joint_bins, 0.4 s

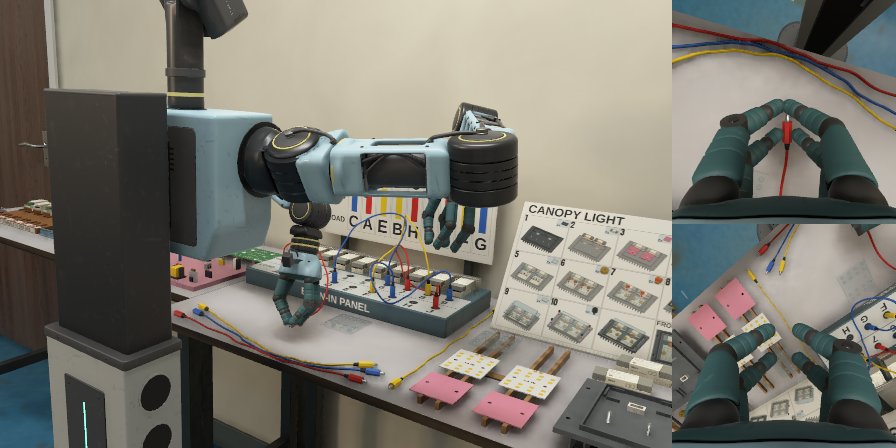R joints 121 84 -111 116 109 -102 -22, 357 -349 234, -17 13 -98, 57 82 0, 17, tips 19 -16 131, 19 16 131, -19 17 131, -19 -16 131. L joints 87 2 -111 101 103 -62 17, 252 -84 46, -33 -9 -94, -26 97 0, 0, tips 19 6 132, 19 -7 132, -19 -8 131, -19 16 131. Torso joints 700. Base. Camera -661 -820 504, 80 56 -22, 58 -81 3

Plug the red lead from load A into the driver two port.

128 128 128 128 128 128 128 37 128 128 128 128 128 128 128 128 128 128 128 128 128 126 128 128 125 134 148 0 128 129 128 128 127 128 128 128 128 128 128 128 128 128 128 128
